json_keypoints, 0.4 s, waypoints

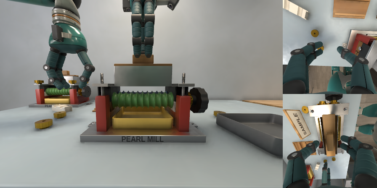R 424 0 178, 0 0 -100, -100 0 0, 55, tips 0 -37 145, 12 36 146, -12 35 146. L 455 201 109, 1 0 -100, 0 -100 0, 37, tips 0 28 146, 12 -26 146, -12 -26 147. Base. Head 1 6. Camera 187 1 106, 99 1 -10, 1 -100 0
{"right": {"points": [423.9, 0.4, 297.5, 461.4, 0.4, 177.5, 386.5, 0.4, 177.5], "thumb": [0.0, -36.6, 145.2], "index": [11.5, 35.6, 146.4], "middle": [-11.5, 35.3, 146.2]}, "left": {"points": [453.6, 201.2, 228.5, 454.9, 172.3, 108.6, 454.7, 229.4, 108.5], "thumb": [0.0, 27.8, 145.6], "index": [11.5, -26.4, 146.2], "middle": [-11.5, -26.3, 146.8]}, "base": [0.0, 0.0, 0.000], "head": [0.012, 0.101]}

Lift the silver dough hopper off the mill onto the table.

{"right": {"points": [424.6, -0.2, 263.6, 461.3, 0.3, 143.5, 387.4, 0.3, 143.7], "thumb": [0.0, -33.7, 145.2], "index": [11.5, 33.3, 146.5], "middle": [-11.5, 33.4, 146.2]}, "left": {"points": [454.6, 201.2, 228.6, 455.9, 172.2, 108.7, 455.6, 229.6, 108.5], "thumb": [0.0, 28.2, 144.8], "index": [11.5, -26.8, 146.3], "middle": [-11.5, -26.2, 146.9]}, "head": [0.009, 0.101]}
